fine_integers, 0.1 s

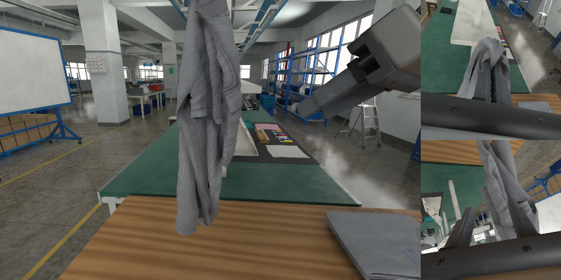R 421 -120 530, 57 52 -64, -59 80 12, 50. L 550 61 751, 94 -20 -26, -20 -98 0, 4. Base. Head 5 18. Camera 133 8 574, 95 8 -31, 9 -100 0
42117,-11971,52968,-6595,22063,4657,5000,55048,6121,75068,23901,-2443,18231,367,0,0,0,860,3151

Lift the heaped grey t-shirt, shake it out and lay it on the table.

42498,-11934,53418,-7261,20639,5146,5000,55041,6103,75100,23875,-2461,18261,148,-4,1,0,860,3153
